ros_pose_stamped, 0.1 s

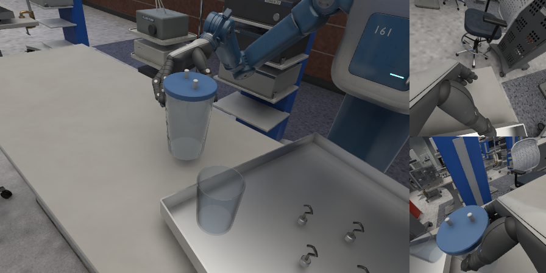R 653 -317 215, 39 67 -63, 85 -52 -3, 122, tips 20 -7 177, 29 140 179, 5 133 177, -18 134 172, -39 134 153. L 792 532 100, 69 -33 -65, -2 -90 43, 136, tips 21 15 175, 30 -148 177, 6 -149 178, -18 -150 173, -40 -147 146. Camera 1074 184 547, -58 -57 -58, -74 66 9
right_pose: {position: {x: 0.6531, y: -0.3173, z: 0.2149}, orientation: {x: -0.791, y: -0.435, z: -0.370, w: 0.220}}
right_gripper: {position: 0.1220}
right_thumb: {thumb_x: 0.0204, thumb_y: -0.0072, thumb_z: 0.1769}
right_index: {index_x: 0.0293, index_y: 0.1396, index_z: 0.1795}
right_middle: {middle_x: 0.0052, middle_y: 0.1326, middle_z: 0.1775}
right_ring: {ring_x: -0.0178, ring_y: 0.1342, ring_z: 0.1724}
right_little: {little_x: -0.0391, little_y: 0.1336, little_z: 0.1525}
left_pose: {position: {x: 0.7923, y: 0.5319, z: 0.1004}, orientation: {x: 0.905, y: 0.071, z: 0.363, w: 0.209}}
left_gripper: {position: 0.1363}
left_thumb: {thumb_x: 0.0213, thumb_y: 0.0154, thumb_z: 0.1753}
left_index: {index_x: 0.0299, index_y: -0.1484, index_z: 0.1770}
left_middle: {middle_x: 0.0056, middle_y: -0.1490, middle_z: 0.1779}
left_ring: {ring_x: -0.0178, ring_y: -0.1499, ring_z: 0.1726}
left_little: {little_x: -0.0399, little_y: -0.1470, little_z: 0.1459}

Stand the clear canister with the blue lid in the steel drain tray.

right_pose: {position: {x: 0.6355, y: -0.2788, z: 0.2499}, orientation: {x: -0.767, y: -0.476, z: -0.357, w: 0.239}}
right_gripper: {position: 0.1073}
right_thumb: {thumb_x: 0.0211, thumb_y: 0.0094, thumb_z: 0.1798}
right_index: {index_x: 0.0295, index_y: 0.1361, index_z: 0.1806}
right_middle: {middle_x: 0.0058, middle_y: 0.1232, middle_z: 0.1775}
right_ring: {ring_x: -0.0178, ring_y: 0.1344, ring_z: 0.1724}
right_little: {little_x: -0.0395, little_y: 0.1359, little_z: 0.1520}
left_pose: {position: {x: 0.7923, y: 0.5321, z: 0.1002}, orientation: {x: 0.905, y: 0.071, z: 0.364, w: 0.209}}
